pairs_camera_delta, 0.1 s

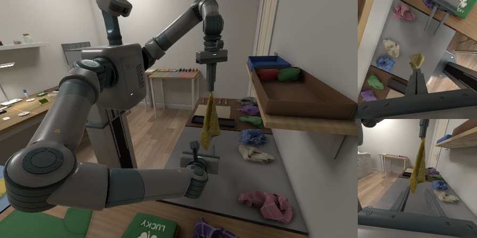R 111 119 715, 28 -21 94, 96 9 -27, 51. L 148 -143 795, 5 89 46, -95 19 -25, 2. Camera 1377, -5 -89 -46

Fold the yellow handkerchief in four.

R: position x=+4 y=-5 z=+10 rotation rx=+0.0 ry=+0.1 rz=+0.0 | L: position x=-3 y=-1 z=+1 rotation rx=-0.4 ry=-7.5 rz=-3.9 grip=+1
